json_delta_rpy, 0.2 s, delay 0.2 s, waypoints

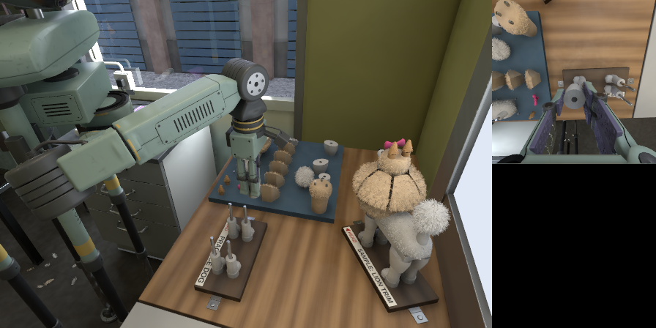R 574 -182 182, 1 0 -100, -44 -90 0, 31. Base. Camera 538 -744 631, 3 82 -57, 99 -9 -7

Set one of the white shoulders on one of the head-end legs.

{"arm": {"position": {"x": -23.3, "y": -17.1, "z": -9.4}, "rotation": {"roll": 0.0, "pitch": 0.5, "yaw": 2.5}, "grip": 0.24}, "base": {"forward": -0.3, "left": 0.1, "turn_left": 0.0}}
